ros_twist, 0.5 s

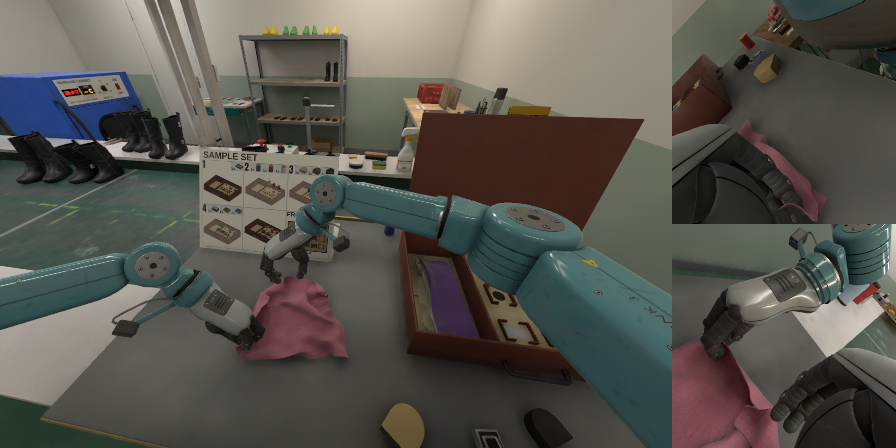R 493 107 93, 1 1 -100, -16 99 1, 33, tips 15 23 125, 21 71 126, 4 71 126. L 378 190 28, 0 0 -100, 18 98 0, 0, tips 14 -45 122, 20 -57 124, 4 -57 124. Base. Head 0 37. Camera 161 0 490, 80 0 -60, 0 -100 0

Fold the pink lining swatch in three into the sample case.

right_twist: {linear: {x: 0.000, y: -0.092, z: 0.002}, angular: {x: -0.01, y: 0.00, z: 0.14}}
right_gripper: {position: 0.033}
right_thumb: {thumb_x: 0.000, thumb_y: 0.000, thumb_z: 0.000}
right_index: {index_x: 0.000, index_y: 0.000, index_z: 0.000}
right_middle: {middle_x: 0.000, middle_y: 0.000, middle_z: 0.000}
left_twist: {linear: {x: 0.000, y: 0.000, z: 0.000}, angular: {x: 0.00, y: 0.00, z: 0.00}}
left_gripper: {position: 0.000}
left_thumb: {thumb_x: 0.000, thumb_y: 0.000, thumb_z: 0.000}
left_index: {index_x: 0.000, index_y: 0.000, index_z: 0.000}
left_middle: {middle_x: 0.000, middle_y: 0.000, middle_z: 0.000}
cmd_vel: {linear: {x: 0.000, y: 0.000}, angular: {z: 0.000}}
head: {pan: 0.00, tilt: 0.00}
